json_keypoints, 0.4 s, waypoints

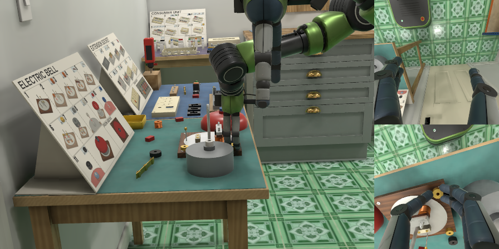R 434 -197 851, 0 0 -100, 18 98 0, 12, tips 0 -15 145, 12 14 146, -12 14 146. L 411 290 1114, 0 0 -100, 17 98 0, 126, tips 0 75 145, 12 -74 147, -12 -74 147. Base. Camera 489 917 1255, 6 -95 -30, -100 -4 -6
{"right": {"points": [434.2, -197.3, 971.4, 431.5, -212.9, 851.3, 437.4, -181.4, 851.4], "thumb": [0.0, -15.2, 144.8], "index": [11.5, 14.2, 146.3], "middle": [-11.5, 13.7, 146.3]}, "left": {"points": [410.4, 289.6, 1234.5, 423.2, 362.0, 1114.8, 397.8, 218.1, 1114.2], "thumb": [0.0, 75.2, 145.4], "index": [11.5, -74.1, 146.5], "middle": [-11.5, -74.1, 146.5]}, "base": [0.0, 0.0, 0.000]}

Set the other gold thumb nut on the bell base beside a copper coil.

{"right": {"points": [434.1, -197.5, 970.3, 430.0, -220.1, 850.3, 438.5, -174.4, 850.3], "thumb": [0.0, -24.7, 144.8], "index": [11.5, 23.2, 146.2], "middle": [-11.5, 23.6, 146.2]}, "left": {"points": [410.3, 289.6, 1234.6, 423.2, 362.0, 1114.9, 397.8, 218.1, 1114.3]}, "base": [-0.1, 0.1, 0.000]}
